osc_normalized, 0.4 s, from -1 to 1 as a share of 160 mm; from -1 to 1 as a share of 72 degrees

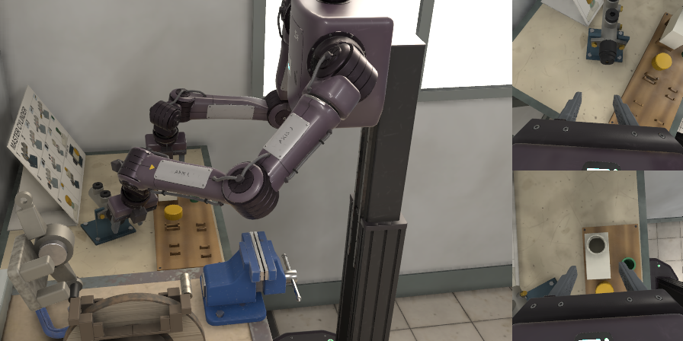R 447 -257 930, 3 -34 -94, -100 -7 0, 74. L 546 29 930, 21 -42 -88, -89 -46 0, 56. Base. Camera 422 1439 1880, -12 -86 -49, -99 13 2

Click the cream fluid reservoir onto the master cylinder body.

[-0.005, -0.008, -0.016, 0.000, 0.000, -0.014, -0.35, 0.000, 0.000, 0.000, 0.000, 0.000, 0.000, -0.01, 0.000, 0.000, 0.000]
